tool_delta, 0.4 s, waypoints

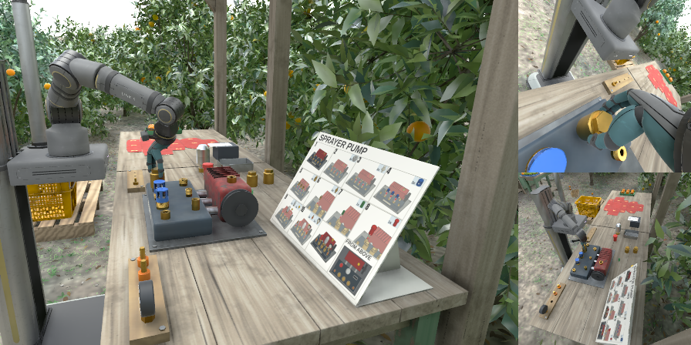R -309 295 1023, 7 99 -9, -62 11 78, 37, tips 12 13 105, 20 63 105, 6 63 105. Base. Camera 412, 1 27 96, 100 -3 0

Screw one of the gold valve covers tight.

R499499499499513621485t503528493i498486497m500487496 B500500500
